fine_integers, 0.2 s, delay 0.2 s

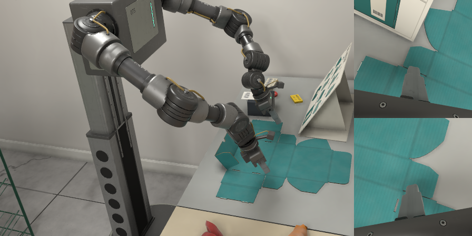R 598 -108 51, 39 19 -90, 48 -88 2, 0. L 582 194 78, 47 3 -88, 17 -98 5, 0. Base. Camera 890 -1364 1031, -39 78 -49, 92 38 -12
59776,-10756,5133,-28835,-7374,-6658,0,58228,19443,7767,30242,2766,7548,0,0,0,0

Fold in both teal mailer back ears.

62231,-16222,4772,-30692,991,-7574,38,62433,23189,4465,30709,2228,7687,21,-1,0,2
